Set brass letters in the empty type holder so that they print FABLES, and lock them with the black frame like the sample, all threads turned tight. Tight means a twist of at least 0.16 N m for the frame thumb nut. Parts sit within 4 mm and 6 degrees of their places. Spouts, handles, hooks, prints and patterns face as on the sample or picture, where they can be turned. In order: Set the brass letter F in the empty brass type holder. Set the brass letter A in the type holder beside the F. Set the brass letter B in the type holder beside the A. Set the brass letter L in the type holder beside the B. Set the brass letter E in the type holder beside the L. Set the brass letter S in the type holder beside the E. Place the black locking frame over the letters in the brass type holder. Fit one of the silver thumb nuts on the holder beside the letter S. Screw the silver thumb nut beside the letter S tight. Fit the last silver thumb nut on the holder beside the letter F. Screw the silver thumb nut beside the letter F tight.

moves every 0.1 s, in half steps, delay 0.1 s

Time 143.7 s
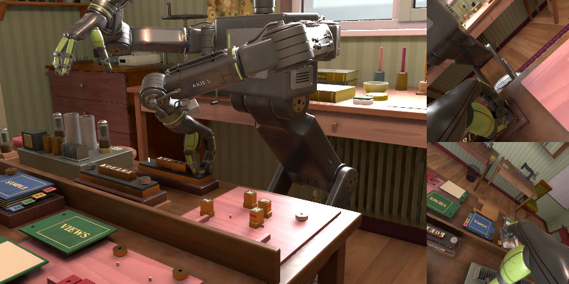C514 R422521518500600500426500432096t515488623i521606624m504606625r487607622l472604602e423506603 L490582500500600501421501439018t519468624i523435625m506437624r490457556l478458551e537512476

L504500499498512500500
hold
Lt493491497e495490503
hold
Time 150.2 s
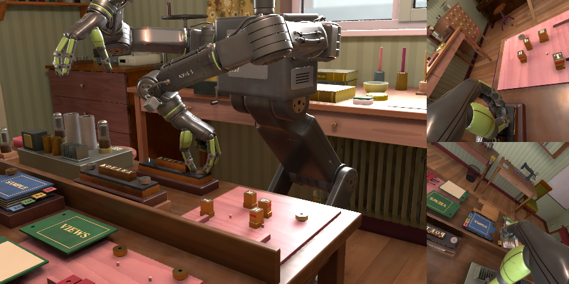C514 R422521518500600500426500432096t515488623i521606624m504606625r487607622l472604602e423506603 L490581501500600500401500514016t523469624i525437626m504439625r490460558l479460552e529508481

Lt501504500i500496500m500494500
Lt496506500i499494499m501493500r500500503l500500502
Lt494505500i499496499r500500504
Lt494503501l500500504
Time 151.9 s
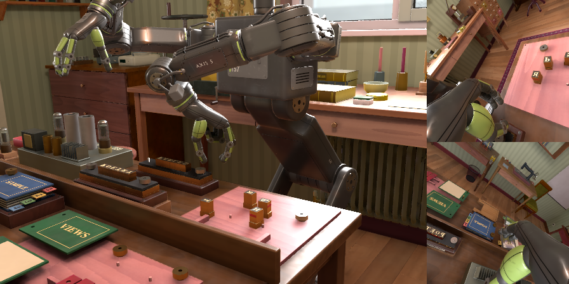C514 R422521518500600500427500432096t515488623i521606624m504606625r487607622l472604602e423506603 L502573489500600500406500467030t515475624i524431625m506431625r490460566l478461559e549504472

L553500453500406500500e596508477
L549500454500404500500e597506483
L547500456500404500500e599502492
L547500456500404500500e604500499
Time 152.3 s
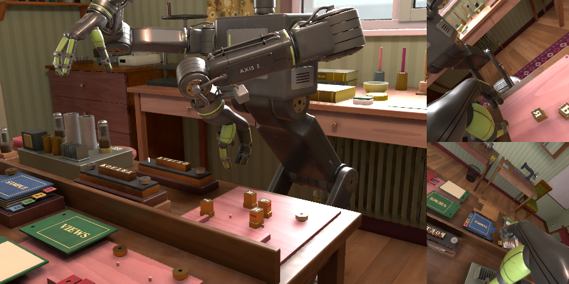C514 R422521517500600500426500432096t515488623i521606624m504606625r487607622l472604602e423506603 L513573478500600500450500413030t515475624i524431625m506431625r490460566l478461559e570505468

L548500458500404500500e607504506
L546498458500404500500e606508511
L546502458500406500500e604510519
L547500456500406500500e606508530
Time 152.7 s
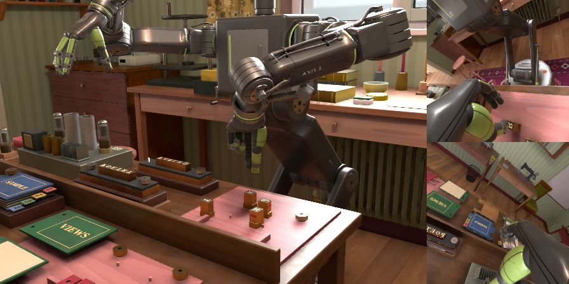C514 R423520517500600500427500432096t515488623i521606624m504606625r487607622l472604602e423505603 L522572468500600500519500402030t515475624i524431625m506431625r490460566l478461559e593507470

L551500457500406500500e603508537
L553500455500406500500
L552500453500412500500
L552506453500420500500
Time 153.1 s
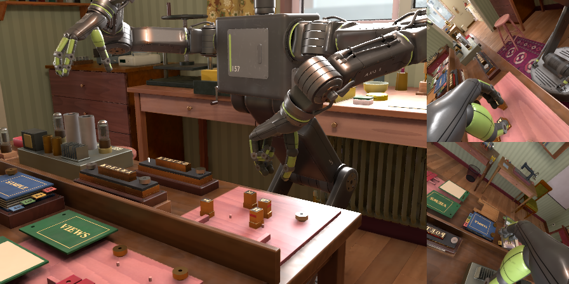C514 R423521517500600500427500432096t515488623i521606624m504606625r487607622l472604602e423506603 L532572459500600500573500431030t515475624i524431625m506431625r490460566l478461559e610509477

L542518459500434500500
L532528471500450500500
L517532487498468500500
L507530497498480500500
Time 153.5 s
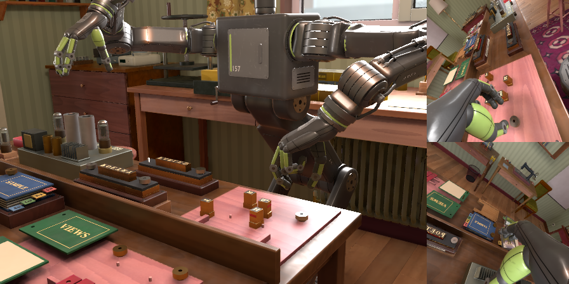C514 R423521517500600500426500432096t515488623i521606624m504606625r487607622l472604602e423506603 L541576449500600501597500477030t515475624i524431625m506431625r490460566l478461559e623513485

L502520502500490500500
hold
hold
hold
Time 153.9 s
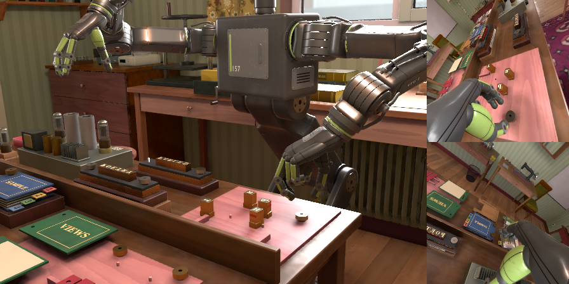C514 R422521517500600500426500432096t515488623i521606624m504606625r487607622l472604602e423506603 L542580449500600501599500484030t515475624i524431625m506431625r490460566l478461559e623513486

hold
hold
L497500504
hold
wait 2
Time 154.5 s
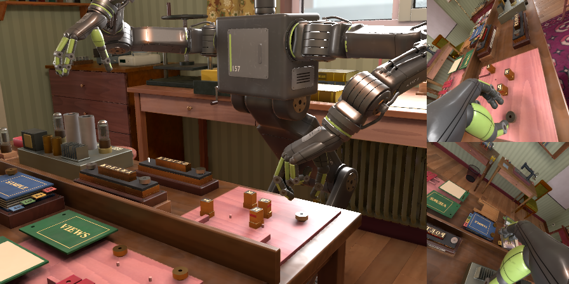C514 R422521517500600500426500432096t515488623i521606624m504606625r487607622l472604602e423506603 L542580449500600501599500484030t515475624i524431625m506431625r490460566l478461559e623513485

L500516502498500500500
L502532502
L502542502
L500542502
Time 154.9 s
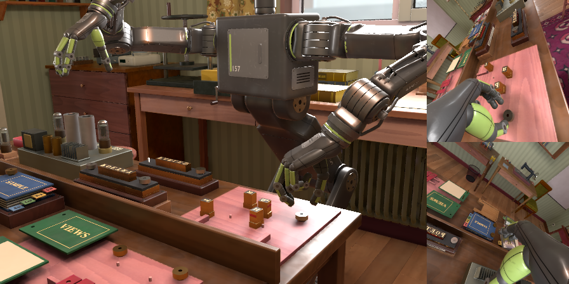C514 R423521517500600500426500432096t515488623i521606624m504606625r487607622l472604602e423506603 L542584449500600500599500484030t515475624i524431625m506431625r490460566l478461559e623513485

L500534500498498500500
L502526502
hold
L500504502
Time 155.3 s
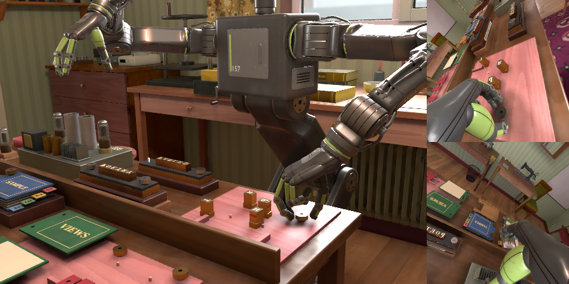C514 R423521517500600500427500432096t515488623i521606624m504606625r487607622l472604602e423506603 L542591449500600499599500484030t515475624i524431625m506431625r490460566l478461559e621513484

L500500502500500500500
hold
Lt500496500i500504500m500504500
hold
Lm500504500
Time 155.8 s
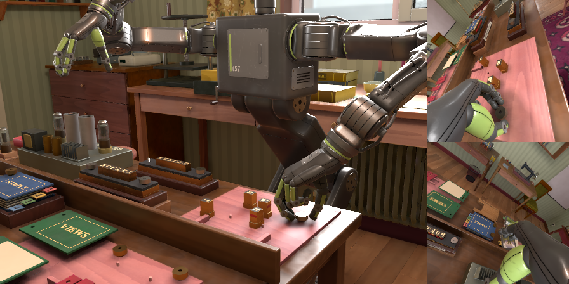C514 R422521517500600500426500432096t515488623i521606624m504606625r487607622l472604602e423506603 L542591449500600500599500484026t515473624i524433625m506433625r490460566l478461559e621513484

Lt500497500i500504500m500504500
Lt500497500m500504500
Lt500499500i500504500m500504500
Li499500500m500499500
Lt500495498i499501499m500501499r500500499
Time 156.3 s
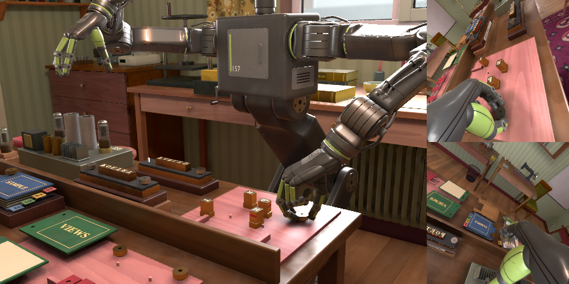C514 R422521517500600500426500432096t515488623i521606624m504606625r487607622l472604602e423506603 L542591449500600500599500484020t515472624i524436625m506438625r490460566l478461559e621513484

Lt501490498i499503499m500503499r500500497l501500497
Lt501489497i500505498m500505498
Lr500500497
Li499506499m500505498r500500497l501500498
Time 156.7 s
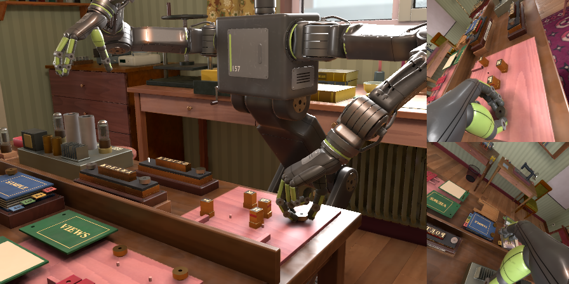C514 R422521517500600500426500432096t515488623i521606624m504606625r487607622l472604602e423506603 L542591449500600500599500484018t515470624i524436625m506437625r490460563l479461557e621513484

Lr500500497l500500498
Lr500500497l500500498
Lr500500497l500500498
L500498502
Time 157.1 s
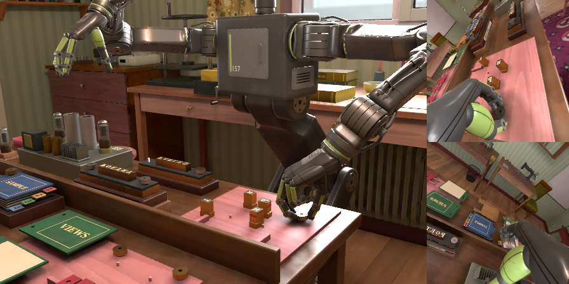C514 R423521517500600500426500432096t515488623i521606624m504606625r487607622l472604602e423506603 L542591449500600500599500484018t515470624i523436625m506438625r490460560l479461554e621513484

L500482502r500499498l500499498
L500464502
L497446506500498500500
L492436511500494500500r499499499l500499499
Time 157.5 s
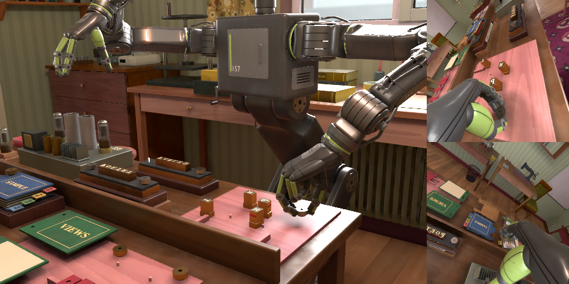C514 R422521517500600500426500432096t515488623i521606624m504606625r487607622l472604602e423506603 L542585449500600500599499485018t515470624i523436625m506438625r490459558l479460552e623513485

L475442524500488500500
L458456539500478500500
L443472555500468498500r500499499l500499499
L433484563500458498500
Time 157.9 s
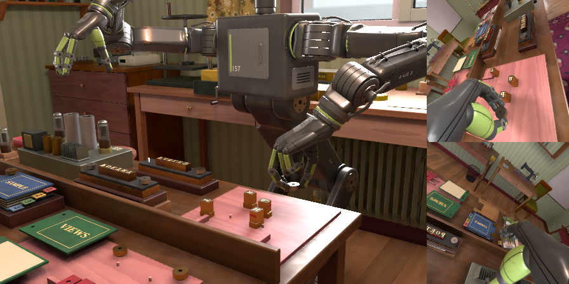C514 R423521517500600500426500432096t515488623i521606624m504606625r487607622l472604602e423506603 L535574455501600499600499497018t515470624i523436625m506438625r490459557l478459551e624513486

L431492565500454500500
L436496559500454502500
Re502496498 L439500556500452502500e455486467
L441502554500450500500
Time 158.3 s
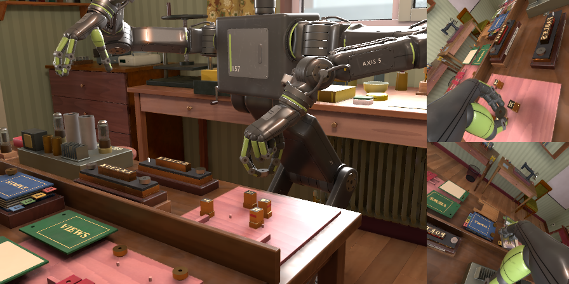C514 R422521517500600500426500432096t515488623i521606624m504606625r487607622l472604602e423506603 L521572468501600499596499529018t515470624i523436625m506438625r490458556l478458551e618511481

L441498552500448500500
L438502558500442500500
L432500561500436502500e361486448
L427500566500432502500e325486457
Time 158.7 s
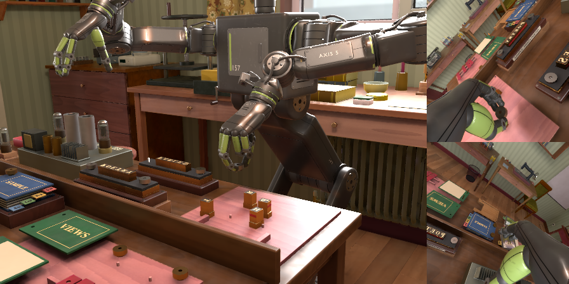C514 R423521517500600500426500432096t515488623i521606624m504606625r487607622l472604602e423506603 L508572480502600500577499564018t515470624i523436625m506438625r490458556l478458551e595509471

L424498567498430502500e307490474
L424500569498428500500e299496499
L426500570500428500500e308502525
L426500572500430500500e320486550
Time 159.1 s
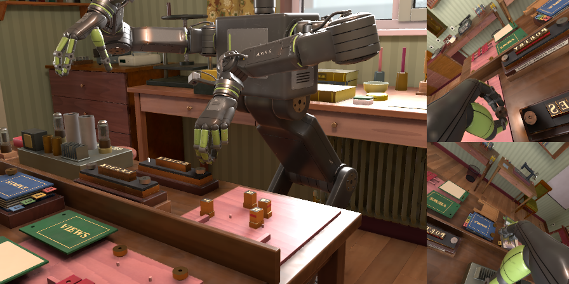C514 R422521517500600500426500432096t515488623i521606624m504606625r487607622l472604602e423506603 L492572494501600500536500593018t515470624i523436625m506438625r490458556l478458551e554508470

L426500572500432500500e335466569
L424498571498436502500e355464581
L424498571498438502500e379486583
L423502573500444500500e397512585
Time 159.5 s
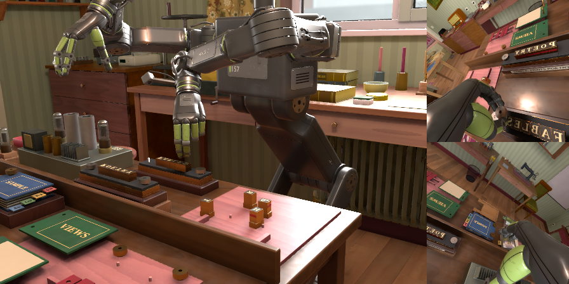C514 R422520518500600500426500432096t515488623i521606624m504606625r487607622l472604602e423506603 L478572507501600500493501600018t515470624i523436625m506438625r490458556l478458551e529504481

L424502571502450500500e411526587
L431502565500458502500e425538584
L441502554500470502500t500491498r500499500e446528571
L455502543500480502500e463510558
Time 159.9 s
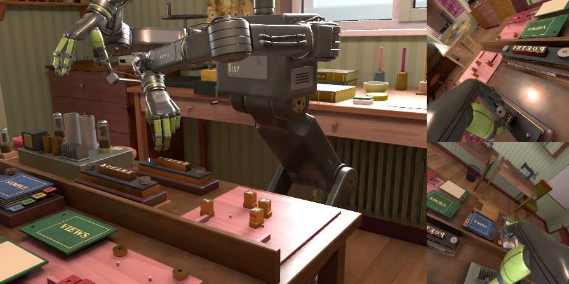C514 R422521518500600500426500432096t515488623i521606624m504606625r487607622l472604602e423506603 L460572524501600499454501589018t515470624i523436625m506438625r490458556l478458551e506511504

L471500527500488502500e474500544
L485504514500494502500e485498526
L495502505
hold
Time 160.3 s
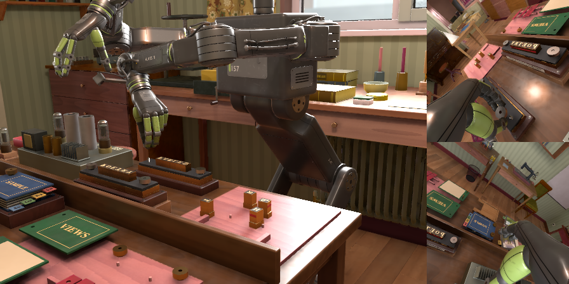C514 R422521518500600500426500432096t515488623i521606624m504606625r487607622l472604602e423506603 L455572529501600499447501585018t515470624i523437625m506438625r490457556l478458551e503511510

hold
L502500498
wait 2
L505502497
hold
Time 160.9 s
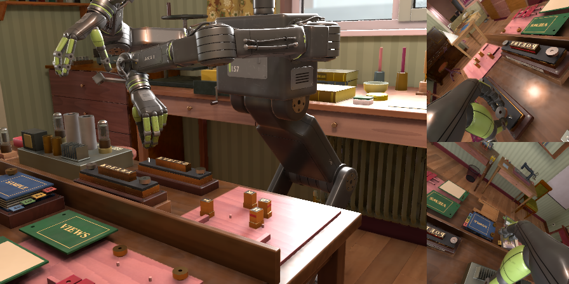C514 R422521518500600500427500432096t515488623i521606624m504606625r487607622l472604602e423506603 L454572529500600499447501585018t515470624i523437625m506438625r490457556l478458551e503511510

hold
hold
L504516501
L504532503
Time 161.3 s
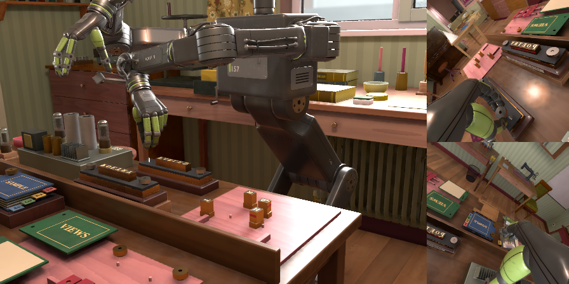C514 R422521518500600500426500432096t515488623i521606624m504606625r487607622l472604602e423506603 L454572529500600499447501585018t515470624i523437625m506438625r490457556l478458551e503511510

L502538502
L502532500e497524506
L502524498e500524502
L504518499e502520498
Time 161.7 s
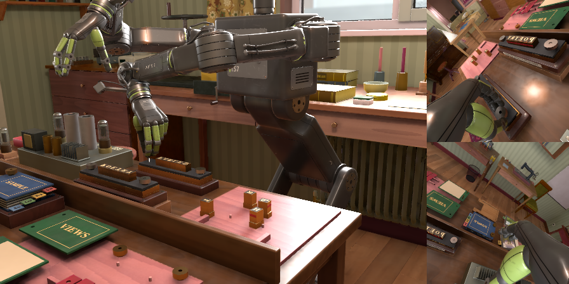C514 R422521518500600500426500432096t515488623i521606624m504606625r487607622l472604602e423505603 L454579529501600499447501585018t515470624i523437625m506438625r490457556l478458551e503517511

L504512501
hold
hold
hold
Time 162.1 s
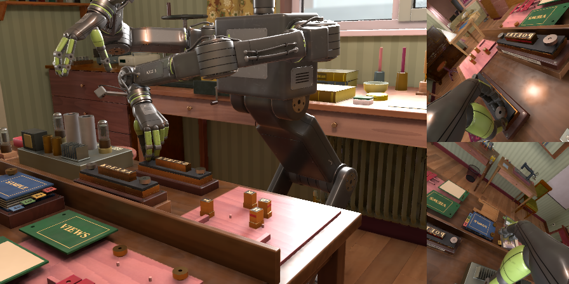C514 R422521518500600500426500432096t515488623i521606624m504606625r487607622l472604602e423506603 L455581529500600499447501585018t515470624i523437625m506438625r490457556l478458551e503519511

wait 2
L502504498500506500500
L502506498500514500500
L504508499500526500500e509506485
L502508498500538500500e509510483
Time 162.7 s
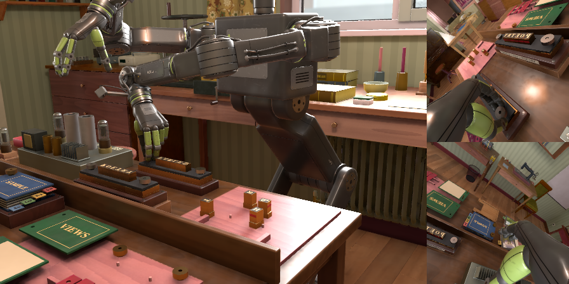C514 R422521518500600500426500432096t515488623i521606624m504606625r487607622l472604602e423506603 L455581529500600499453501588018t515470624i523437625m506438624r490457556l478458551e504519509

L502508498500554498500e520514471
L504508499502572498500e526510460
L504508499502590500500e537500446
L502506498500602500500e544476437
